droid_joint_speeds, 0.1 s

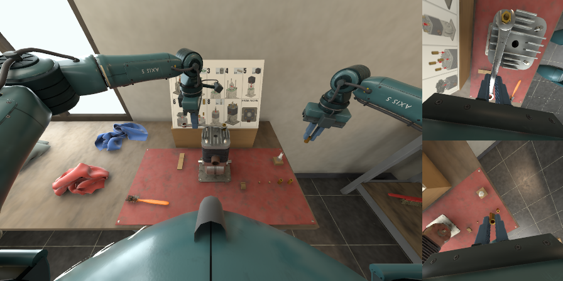R joints 85 62 -83 93 -93 93 -129, 478 -363 232, 1 -1 -100, -35 -94 0, 12. L joints 99 17 -99 75 -78 86 -36, 522 59 257, -3 -1 -100, -100 5 2, 12. Torso joints 449. Base. Head 0 46. Camera 107 0 592, 70 0 -72, 0 -100 0

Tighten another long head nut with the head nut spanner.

[0.00, 0.00, 0.00, 0.00, 0.00, 0.00, -0.01, 1.00, -0.01, -0.05, 0.01, -0.11, -0.01, 0.02, -0.22, 1.00, 0.000, 0.000, 0.000, 0.00, 0.00, 0.00]
